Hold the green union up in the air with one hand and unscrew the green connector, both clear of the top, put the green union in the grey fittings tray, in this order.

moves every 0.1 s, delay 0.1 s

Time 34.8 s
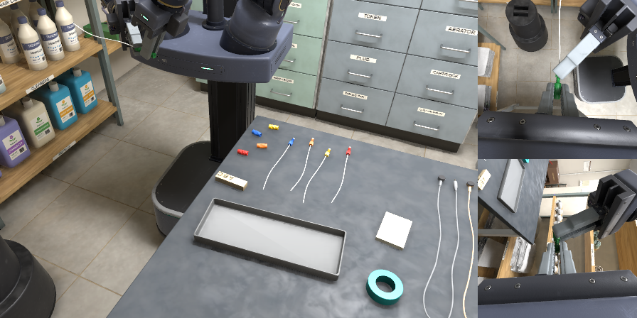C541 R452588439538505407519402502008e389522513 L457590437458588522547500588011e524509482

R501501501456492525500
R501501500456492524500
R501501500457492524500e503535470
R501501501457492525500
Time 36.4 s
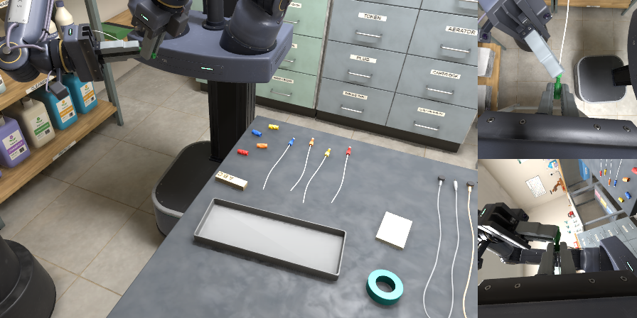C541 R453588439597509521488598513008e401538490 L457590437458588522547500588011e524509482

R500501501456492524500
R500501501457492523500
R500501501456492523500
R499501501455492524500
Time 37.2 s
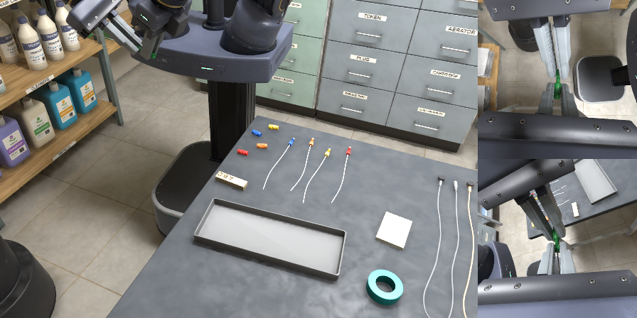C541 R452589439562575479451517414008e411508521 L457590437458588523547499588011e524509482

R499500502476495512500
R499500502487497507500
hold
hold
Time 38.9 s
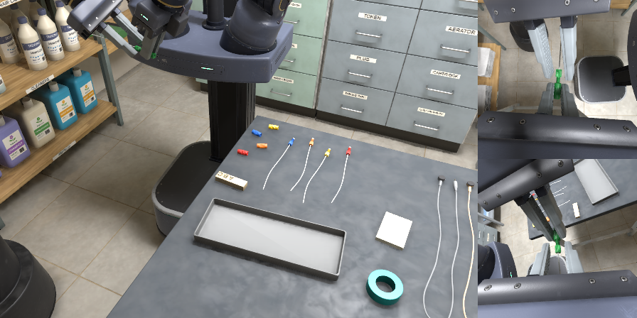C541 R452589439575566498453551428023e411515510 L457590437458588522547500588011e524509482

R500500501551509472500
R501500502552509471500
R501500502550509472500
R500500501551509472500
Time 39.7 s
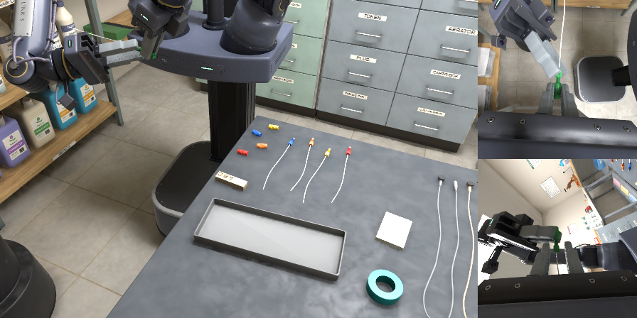C541 R452588439596472506519576562023e394547488 L457590437458588522547500588011e524508482

R501501500552509472500
R500501500550509473500
R499500500551509473500
R500500500551509473500
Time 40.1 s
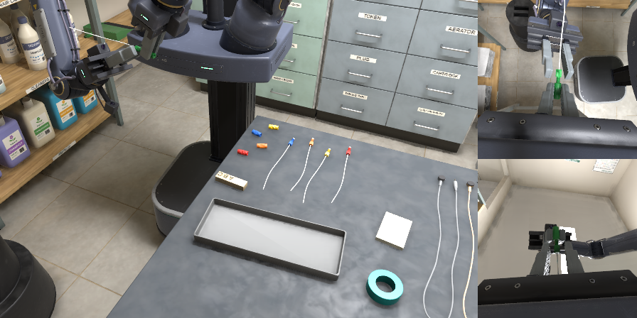C541 R452588439576448461546502589023e387549491 L457590437458588522547500588011e524508482

R500501500552509472500
R500501501551509472500
R500501501552509472500
R500501501552509473500
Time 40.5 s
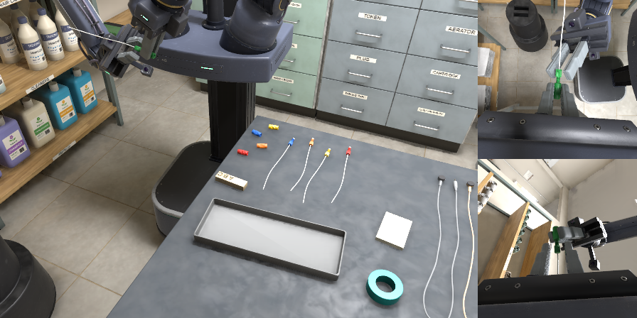C541 R452588439551469419541426554023e384540499 L457590437458588522547500588011e524508482

R500502501552509473500
R500502501552510473500e514443554
R499503501550509474500e520447559
R500502501548509474500
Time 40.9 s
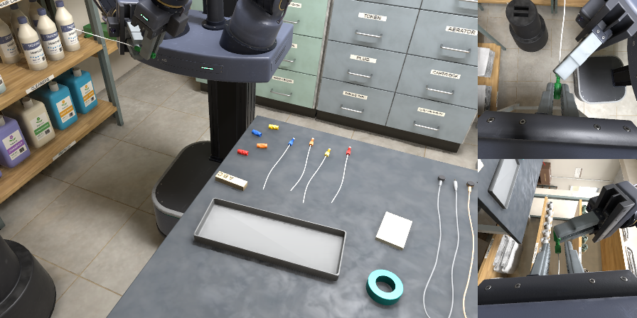C541 R452589439536520409508402482023e388518520 L457590437458588522547500588011e524509482

R499502502546509475500
R500502502544508477500
R502501502543507477500
R503500502543506477500e530487501
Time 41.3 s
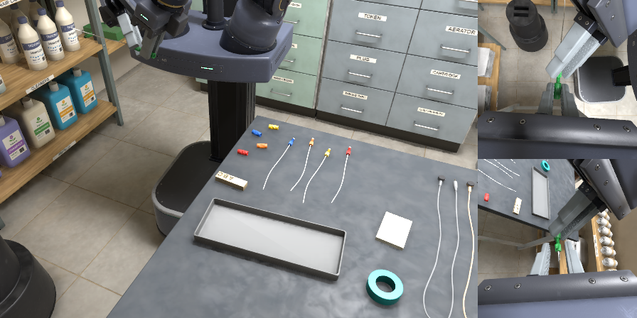C541 R452589439540560431473436428023e397507534 L457590437458588522547500588011e524509482

R501500502545507476500
R498503502549508475500
R500502503550508474500
R501502503552509472500
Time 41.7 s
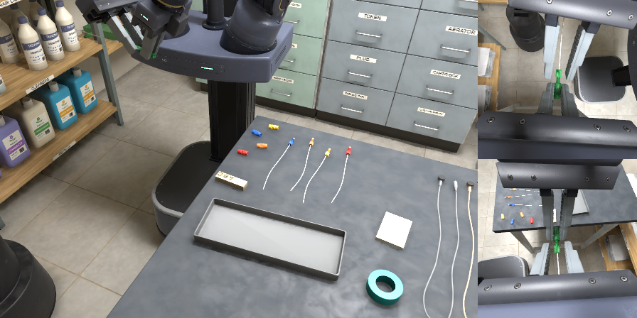C541 R452589439560575473452507412023e403509523 L457590437458588522547500588011e524508482

R501502503552509472500
R501502502551508472500
R500501502552509471500
R501501502551509472500
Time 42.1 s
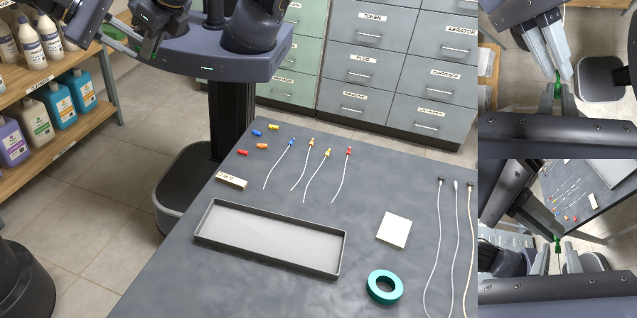C541 R452589439586550513461580454023e400525502 L457590437458588522547500588011e524508482

R501501502548508473500
R501501501543507476500
R501501501535506480500
R501501502522504487500
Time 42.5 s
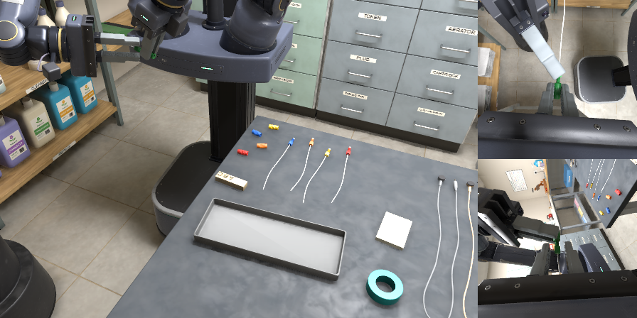C541 R453588439597507521490598514023e394541492 L457590437458588522547500588011e524508482

R501502501511502494500
hold
R501500501
hold
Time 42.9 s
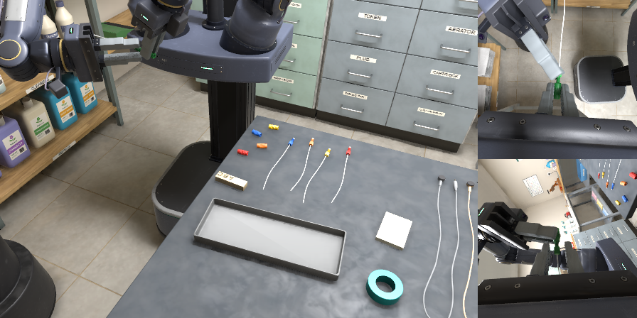C541 R453589439598500520495597524023e393543491 L457590437458588522547500588011e524508482

R500500501499500501500
R500500501499500502500
R500500502499500503477
hold
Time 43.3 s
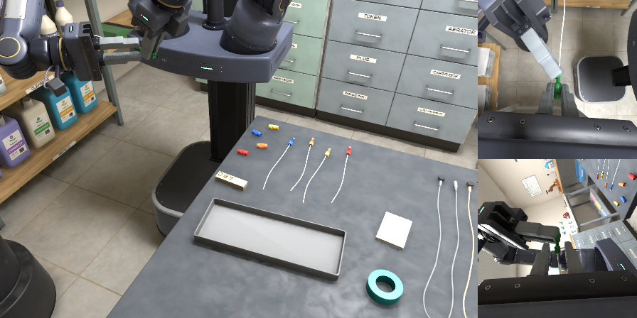C541 R453588439598503520493597523023e394542491 L457590437458588522547500588011e524508482

R501501501
hold
hold
hold
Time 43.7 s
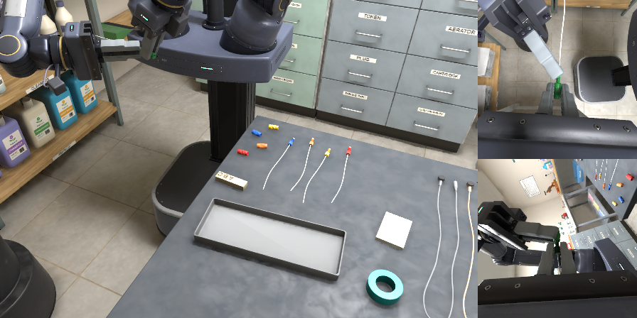C541 R453588439598503520492597523008e394542491 L457590437458588522547500588011e524509482

hold
hold
R500500501495499502500
R500501501487497507500
R500501502476495513500
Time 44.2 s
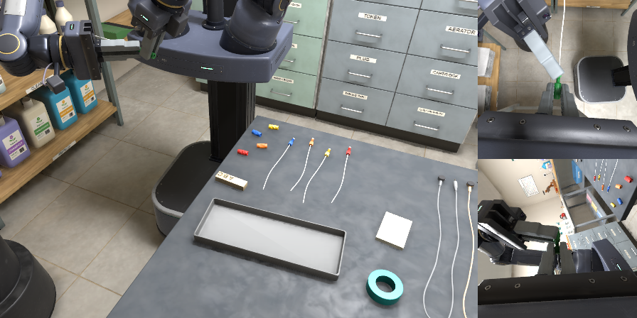C541 R453588439597509521488598515008e395540492 L457590437458588522547500588011e524508482

R500501502467493518500
R500501502461492521500
R500501501459492522500
R500501501457491524500
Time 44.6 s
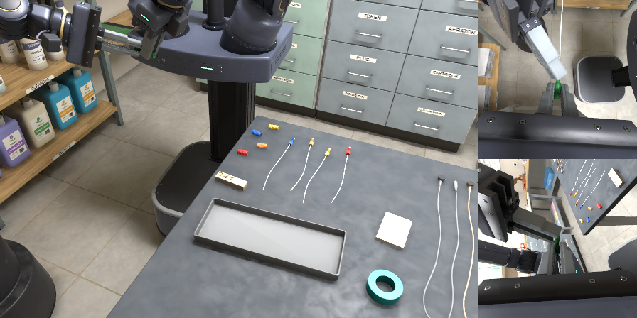C541 R453589439587546516462584461008e400527500 L457590437458588523547500588011e524509482

R500501501456491524500
R500501501457491523500
R500501501457491524500
R500500501456490524500
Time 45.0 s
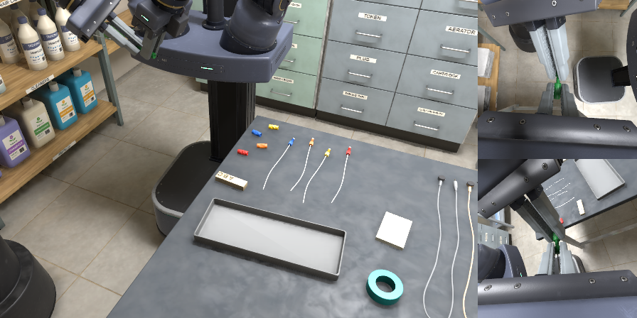C541 R453589439565575484450526417008e404512518 L457590437458588523547499588011e524509482

R500500501457490524500
R500500501456491524500
R500500501456491524500
R500501501457491523500
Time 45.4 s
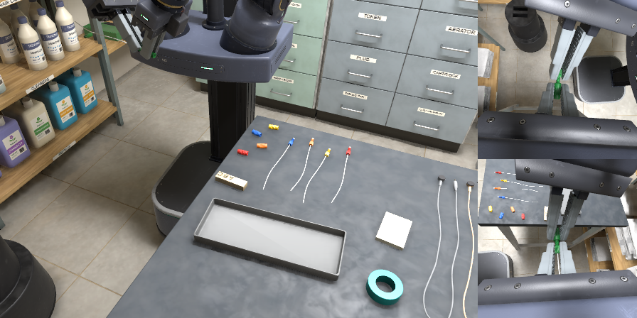C541 R452589439544570443465455418008e404505533 L457590437458588523547499588011e524509482

R499502500457491524500e471511499
R499501500458491524500
R500501500457491524500
R501500500457491524500
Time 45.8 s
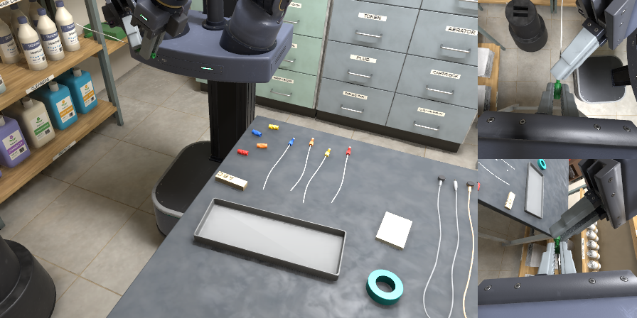C541 R452589439535535413498408462008e393512528 L457590437458588522547500588011e524509482

R501500501456491524500
R501500500458491524500
R501500501458491524500
R501500501456491524500
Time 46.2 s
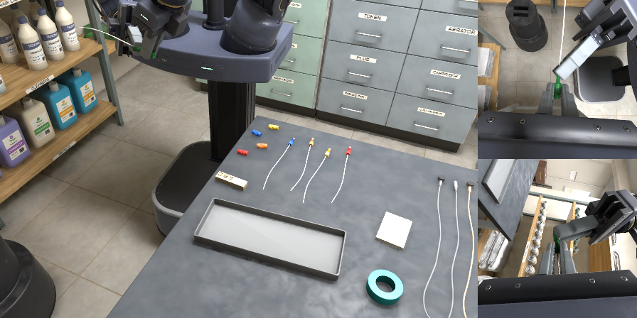C541 R452588439543490410532409526008e389528506 L457590437458588522547500589011e524509482

R501500501456491524500e500539465
R501500502456491525500
R501500502456491524500
R501500502457492524500
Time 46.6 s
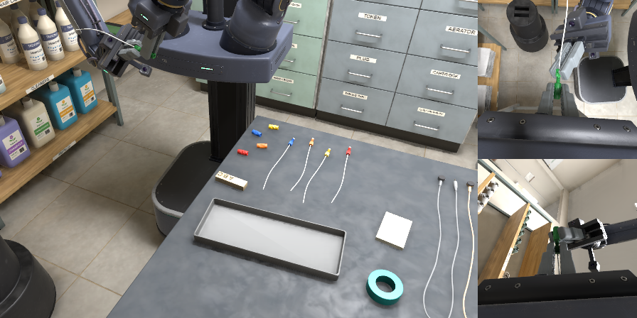C541 R452588439563456436549458577008e390542493 L457590437457588522546500589011e524509482

R501501502457492524500
R501500502457491524500e501512492
R501501502457491524500
R501501502457492524500e512500494
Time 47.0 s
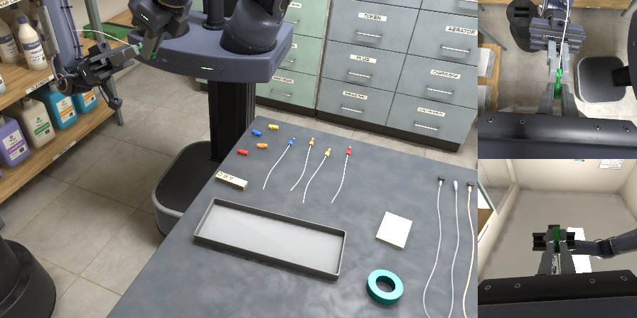C541 R452588439585453477539530587008e391548489 L457590437457588522546500589011e524508482

R501502502456492524500
R501501502456491524500
R501500502457492524500
R501501502457492524500
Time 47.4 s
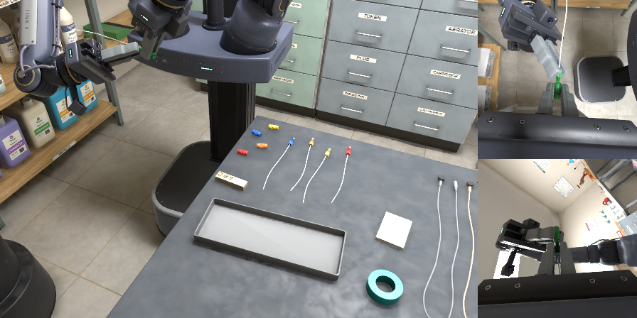C541 R453588439598483512509586551008e398544488 L457590437458588522547500588011e524509482

R501501501457491523500
R501502501456491523500
R501501501456491524500
R500501502457492523500
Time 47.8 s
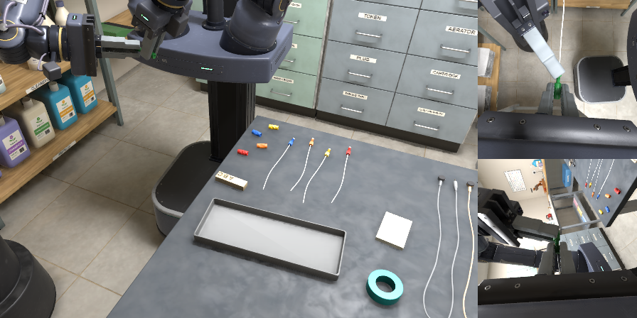C541 R453588439593528522474596488008e405532493 L457590437458588522547500588011e524509482

R500501502456491523500
R499501502456491523500
R499500502456491524500
R499500502457491523500
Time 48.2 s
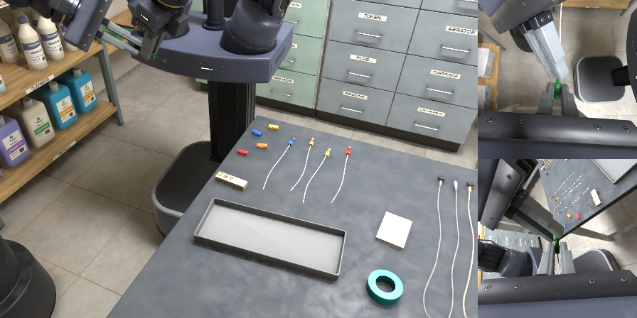C541 R452589439575566501452556432008e411516509 L457590437458588523547500588011e524509482

R499500502459491522500
R499500502465493519500
R500500502472494516500
R500500501481496510500
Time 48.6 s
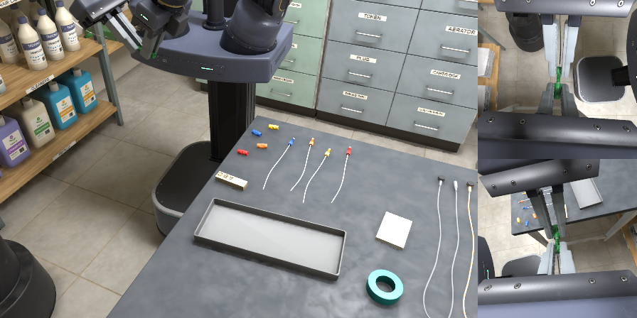C541 R451588440556577470453499412008e412506526 L457590437458588523547500588011e524509482

R501500501492498504500
hold
hold
R501500501500500500500 Le504501497
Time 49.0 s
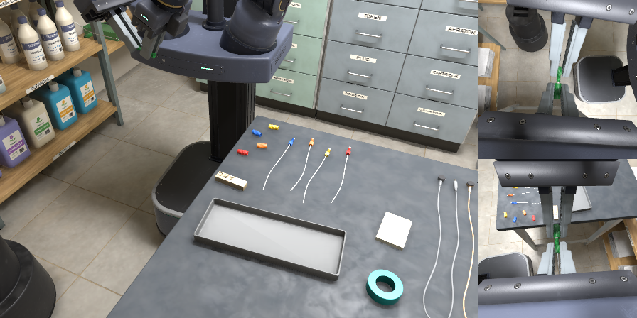C541 R451588439554577465455491411008e412505528 L457590437458588522547500588011e524509482

Le510503493
Le513505491
Le514506491
Le514507491
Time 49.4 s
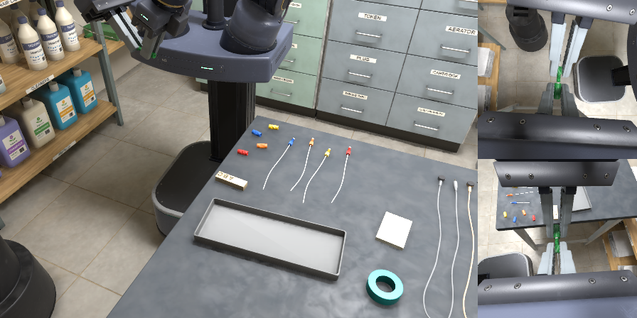C541 R451588439553577465455490411008e412505528 L457590437458588522547500588011e529510479

Le514508491
Le513508490
Le513508490
L501502500
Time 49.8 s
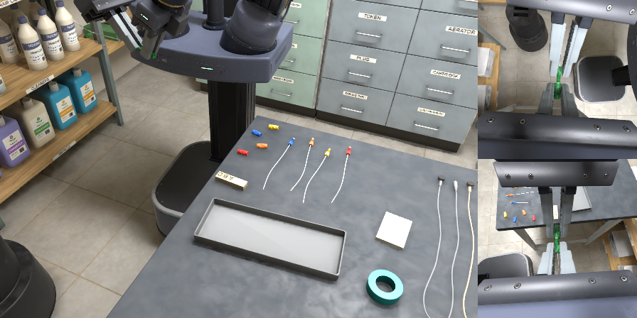C541 R451588439553577465455490411008e412505528 L457590437458588522547500588011e535514476

L503502499
R500500502 L507503497
L512503494
L515503493
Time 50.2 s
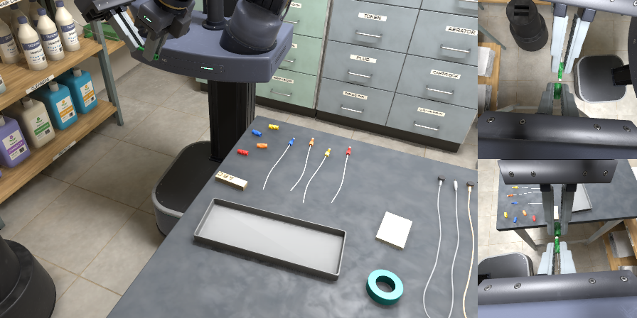C541 R452588440554577465455491411008e412505528 L460591435458588522547500588011e536514475

L516503492
R503503500500502500500 L517505491
R509507498499506499500 L520507489500499500500e509504497
R515511496499510499500 L521509486500497499500e509505497
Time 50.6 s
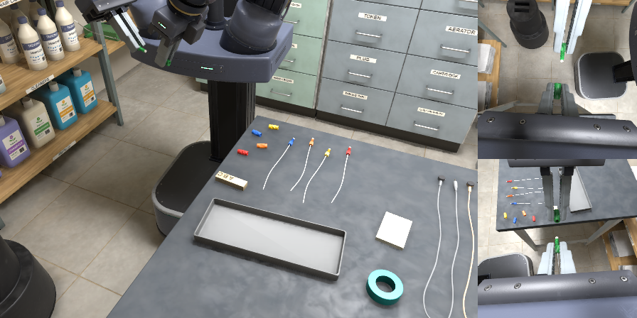C541 R453589439553576463452491413008e412505528 L467592431458588522546500589011e539515475

R520514495499512499500 L519511484500494498500
R521515494499514499500 L517512482500492498500
R522515494498514498500 L517513480499492498500
R521515495498514498500 L516513480499492498500
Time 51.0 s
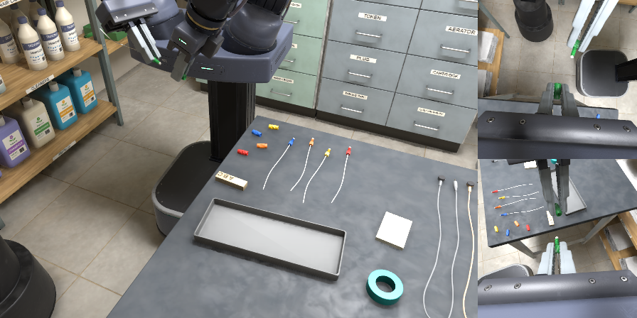C541 R462595436546575452436491424008e418505525 L475597423458589518537499593011e541517473

R521515495499514499500 L515513481500491498500
R521515495499514499500 L516513481500491499500
R521515495498514499500 L517513481499492499500
R520515495498514498500 L516513481499492498500
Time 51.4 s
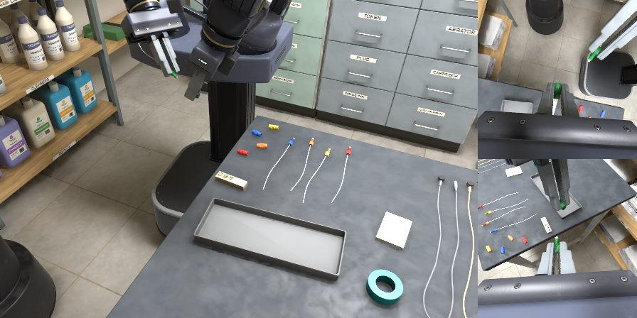C541 R470601434537573442422491438008e427506521 L482602415458590513526498597011e542519470

R521515495499515498500 L516513480499491498500
R521515495499515499500 L516514481500491498500
R521514496498514499500 L516513482500492498500
R521516496498514499500 L516513481500492498500
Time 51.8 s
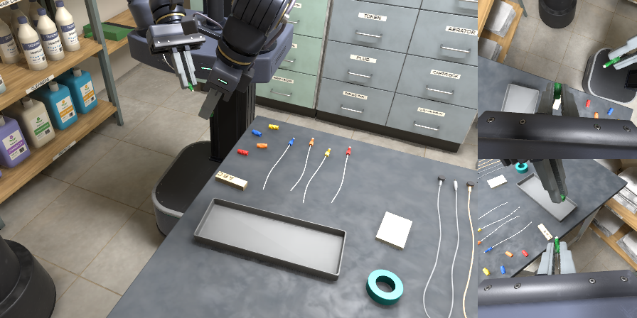C541 R479608431525571434410492457008e442509519 L489608406459591508513498599011e542522467

R520516495499514499500 L516512480499491498500
R521515496499514499500 L516513481499491498500
R520515497499514499500e562522514 L516513481499492498500
R520513495497513498500e549522510 L515513482499492498500
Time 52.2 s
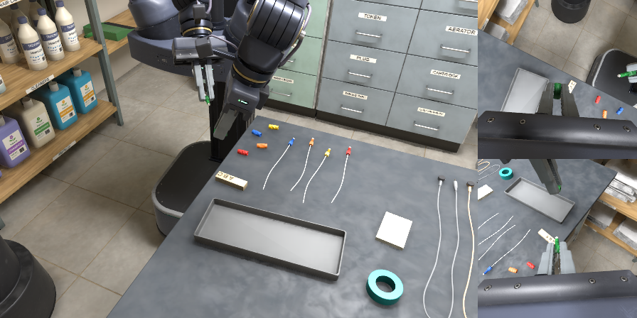C541 R488614429512570430403493476008e466516522 L495613398461592502501498600011e542526463

R520513495497513498500 L515512482500492498500
R519514496498514499500 L515512482500492498500
R519516497500514499500 L515513481500492498500
R519516497499514498500 L516513481499492498500
